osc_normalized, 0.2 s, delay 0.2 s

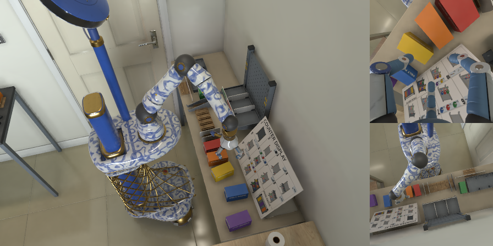R 406 -264 959, 2 0 -100, 98 21 2, 81, tips 0 -49 146, 42 24 146, -42 24 147. Base. Camera 56 -964 2217, 12 60 -79, 95 -29 -8

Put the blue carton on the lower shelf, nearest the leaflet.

[-0.067, -0.274, -0.055, -0.001, 0.007, -0.158, -0.15, 0.000, 0.000, 0.000, 0.000, 0.000, 0.000, 0.000, 0.000, 0.000, 0.000, 0.000, 0.000]
